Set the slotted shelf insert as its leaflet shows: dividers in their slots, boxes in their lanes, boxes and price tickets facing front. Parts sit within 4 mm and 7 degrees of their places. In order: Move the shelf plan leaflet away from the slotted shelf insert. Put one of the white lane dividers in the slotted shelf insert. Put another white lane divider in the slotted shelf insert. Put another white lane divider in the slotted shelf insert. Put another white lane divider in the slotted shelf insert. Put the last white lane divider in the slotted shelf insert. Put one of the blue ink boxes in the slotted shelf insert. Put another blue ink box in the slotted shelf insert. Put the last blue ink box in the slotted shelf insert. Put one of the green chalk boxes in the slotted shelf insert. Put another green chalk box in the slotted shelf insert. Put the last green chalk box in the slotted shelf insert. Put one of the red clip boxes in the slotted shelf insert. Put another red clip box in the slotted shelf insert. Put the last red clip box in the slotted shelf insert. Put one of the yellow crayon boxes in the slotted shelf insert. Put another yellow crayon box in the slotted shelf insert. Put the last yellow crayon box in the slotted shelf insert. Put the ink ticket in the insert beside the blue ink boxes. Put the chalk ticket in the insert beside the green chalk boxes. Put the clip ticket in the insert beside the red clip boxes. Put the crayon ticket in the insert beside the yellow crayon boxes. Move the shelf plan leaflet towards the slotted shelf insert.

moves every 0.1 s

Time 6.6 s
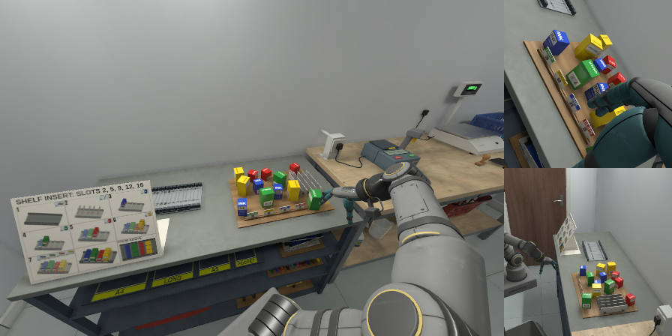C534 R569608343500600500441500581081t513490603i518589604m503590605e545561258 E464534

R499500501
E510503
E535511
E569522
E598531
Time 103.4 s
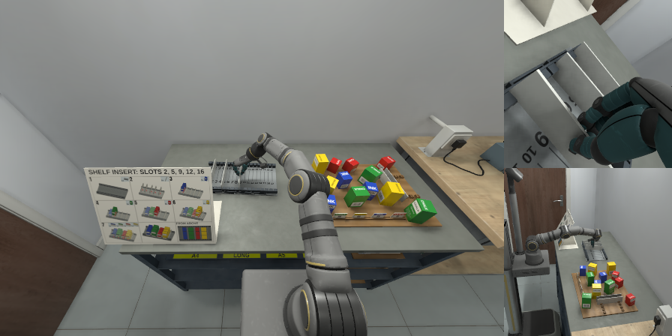C546 R489658390493600502400493499000t512534605i519545605m505544606e541595320 E500546

hold
R501494498
R501489498
R501484499
R501484500
R500488500
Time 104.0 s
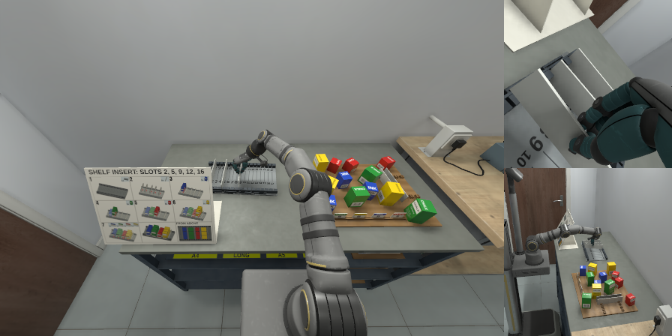C546 R489653390493600502400493499000t512534605i519545605m505544606e541592319 E500546

R500494500
hold
hold
R501500500
R501502500503499502500
R502504499506498504500
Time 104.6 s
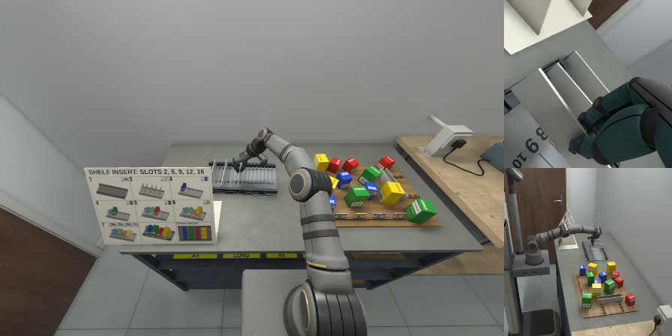C546 R489652390493600503400493498000t512534605i519545605m505544606e541592319 E500546

R502505498508498505500
R503506497509499505500
R502506498507499504500t502517493
R502506499
R502504500
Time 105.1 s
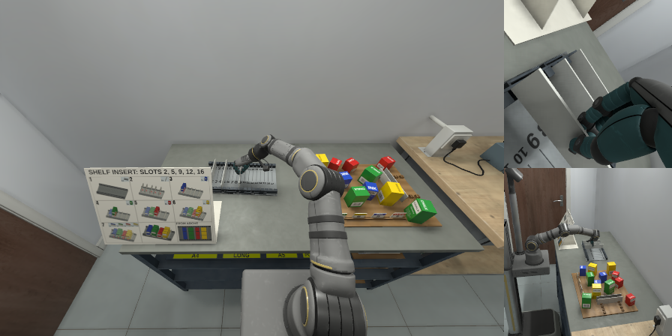C546 R489655390486598514401487495000t512534604i519545605m505544606e547588318 E500546

R503502500
R504500500
R504500500500500498500
R501500501499500496500
R498501502499500494500
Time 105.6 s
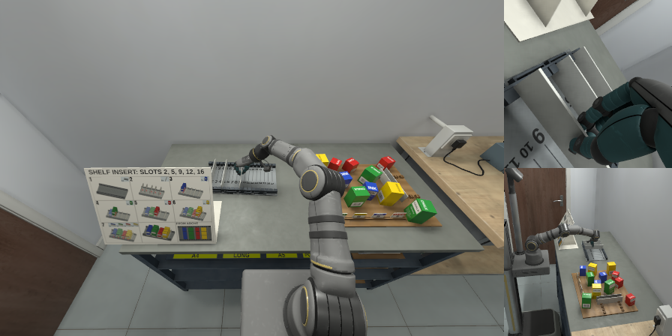C546 R490656390488598513401489495000t512534604i519545605m505544606e547588318 E500546

R495501502499500492500
R494501501500500492500
R494500500500500493500
R497500500500500495500
R499502499500500499500
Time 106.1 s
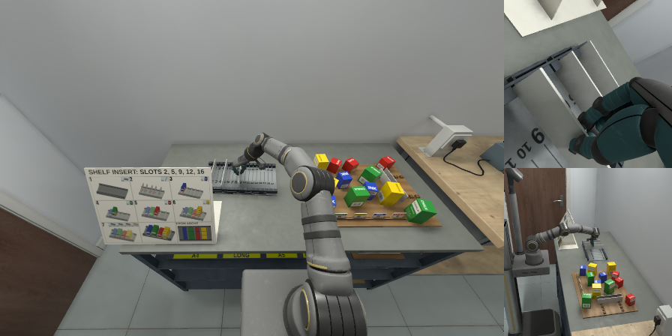C546 R488657390499599513400499495000t512534604i519545605m505544606e541589318 E500546

R503503499501500502500
R504505499501500503500
R503505499
R501506499
R500506499
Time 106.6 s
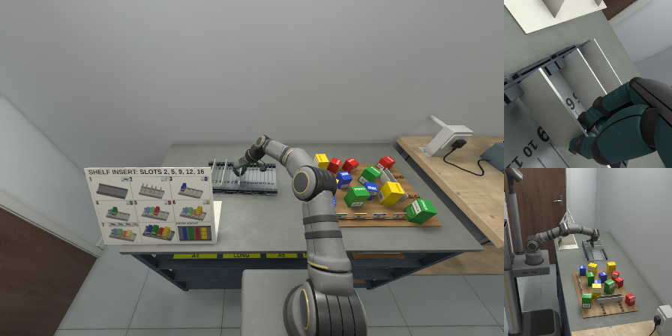C546 R489659390497599513400497495000t512534604i519545605m505544606e543589318 E500546

R501505500
hold
hold
hold
Rt501511496i499494498m500495498
Rt500503499i500499499m500499499
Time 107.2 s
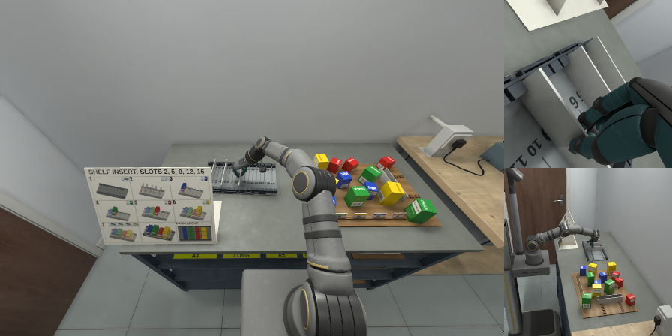C546 R489660390497599513400497495000t512534605i519546605m505544606e543590318 E500546

Rt500499500i500501500m500501500
Rt500499500i500501500m500501500
Rt500498500i500502500m500502500
Rt500498500i500502500m500502500
Rt500494500i500506500m500507500
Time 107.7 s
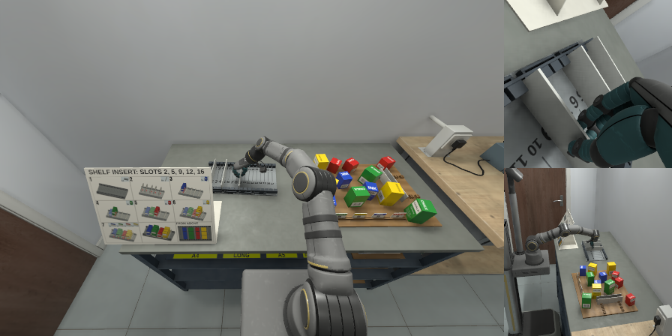C546 R489660390497599513400497495004t512531605i520549605m505547606e543590318 E500546

Ri500505500m500506499
Ri500502500
Rt501499500
Rm501500500
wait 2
R501483499i500501500
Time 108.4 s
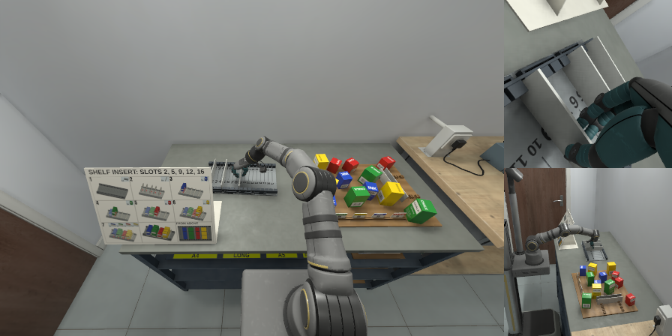C546 R489660390497599513400497495013t513527605i520552605m506552605e543590318 E500546

R505467498499503500500
R521458494499513500500
R540463488498525500500
R554471483498534500500
R559479480498537500500
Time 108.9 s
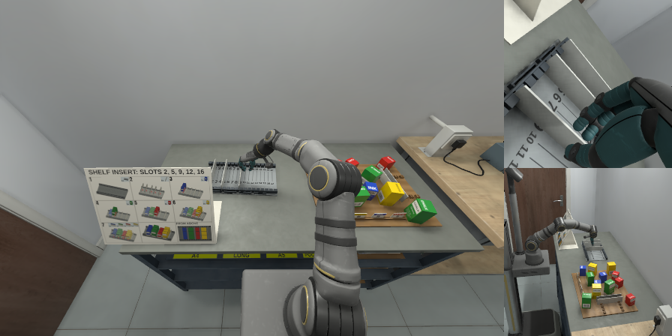C546 R500646386500599512402497520013t513527605i520552605m506552605e550573308 E500546

R560485480498538500500
R560488481497538501500
R560489481497537501500
R560490482497537501500
R560491482498538501500
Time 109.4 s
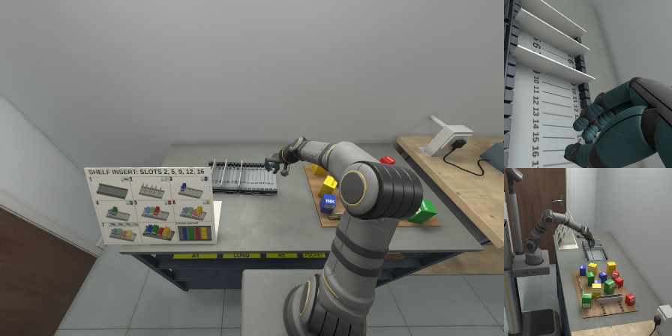C546 R528640378504600508431497572013t513527605i520552605m506552605e553557288 E500546

R560492482498538501500
R559493481498537501500
R560493481498537501500
R560494482498538501500
R560494482499538501500
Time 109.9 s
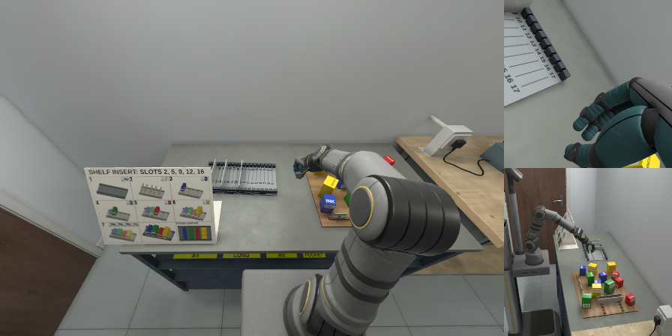C546 R555636369505600502483499599013t513527605i520552605m506552605e549551276 E500546

R560495482499538501500
R560495482499538501500
R560496482499538501500
R561497482500537501500
R561498482500537501500
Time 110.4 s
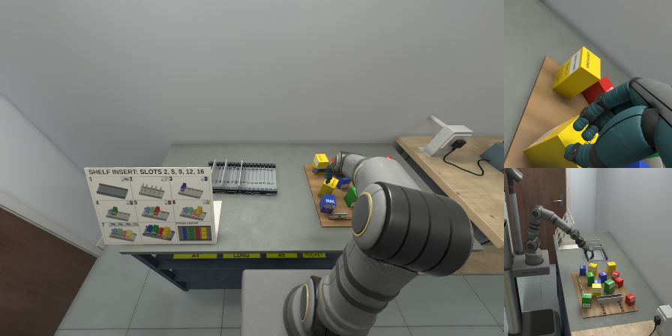C546 R582634361502600500542500591013t513527605i520552605m506552605e547550272 E500546

R561499482500538501500
R559502482500537501500
R555505484500534500500
R538505489500523499500
R519502496499512499500
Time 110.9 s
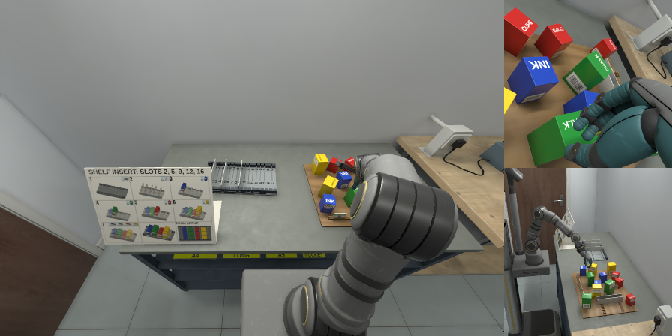C546 R606635353499600501582501557013t513527605i520552605m506552605e549552277 E500546

R505500500
hold
hold
hold
hold
R500501501
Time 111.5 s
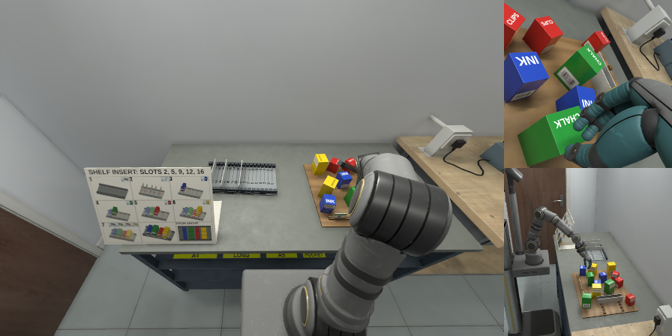C546 R607635353500600500584500554013t513527605i520552605m506552605e549552278 E500546

hold
hold
hold
B500499500
B498492500
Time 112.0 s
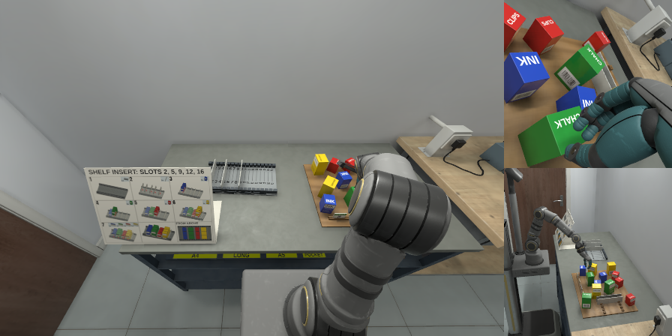C546 R607636353500600500584500554013t513527605i520552605m506552605e549552278 E500546

B496478500
B493463500
B491452500
B489446500
B489445500
